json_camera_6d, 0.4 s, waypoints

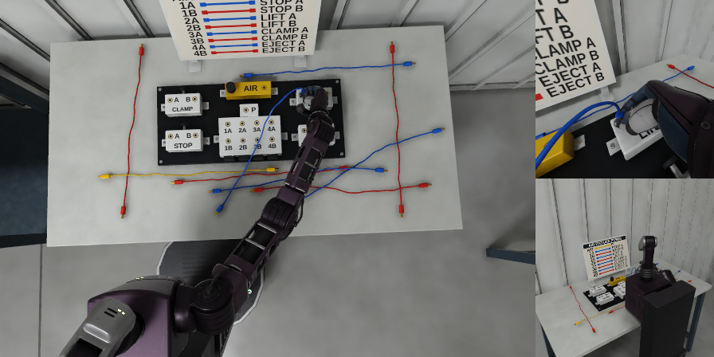R 116 -274 1219, -53 -38 76, 68 -72 11, 2, tips 13 29 104, 14 49 105, 5 38 53, -9 36 47, -18 35 43. Base. Camera 2113, -1 -11 -99
{"arm": {"position": [0.116, -0.274, 1.219], "rotation": [-0.504, -0.577, -0.642, 0.682, -0.722, 0.113], "gripper": 0.002, "thumb": [0.013, 0.029, 0.104], "index": [0.014, 0.049, 0.105], "middle": [0.005, 0.038, 0.053], "ring": [-0.009, 0.036, 0.047], "little": [-0.018, 0.035, 0.043]}, "base": [0.000, 0.000, 0.000]}

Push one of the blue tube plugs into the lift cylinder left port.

{"arm": {"position": [0.115, -0.272, 1.227], "rotation": [-0.505, -0.580, -0.639, 0.682, -0.722, 0.117], "gripper": 0.000, "thumb": [0.016, 0.054, 0.093], "index": [0.018, 0.025, 0.093], "middle": [0.005, 0.038, 0.053], "ring": [-0.009, 0.036, 0.047], "little": [-0.018, 0.035, 0.043]}, "base": [0.000, 0.000, 0.000]}
